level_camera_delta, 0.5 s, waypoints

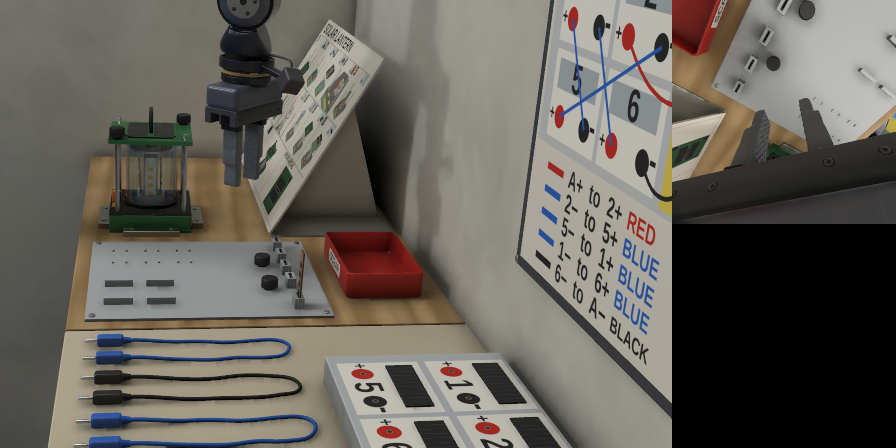R -99 356 1258, 0 100 0, -47 0 -88, 34. Base. Camera 1283, 2 31 95, 100 -7 0

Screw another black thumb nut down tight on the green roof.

R546570411500429500500 B500500500
